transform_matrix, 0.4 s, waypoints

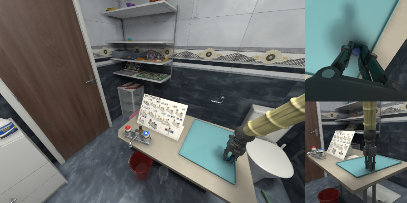R 533 -509 32, 1 0 -100, -52 -85 0, 24. Base. Camera 140 -1 703, 86 0 -51, 0 -100 0
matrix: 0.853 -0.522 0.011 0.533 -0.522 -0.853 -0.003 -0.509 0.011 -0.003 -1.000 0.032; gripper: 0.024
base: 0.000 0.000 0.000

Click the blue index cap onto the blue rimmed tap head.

matrix: 0.853 -0.522 0.011 0.535 -0.522 -0.853 -0.003 -0.502 0.011 -0.003 -1.000 0.112; gripper: 0.016
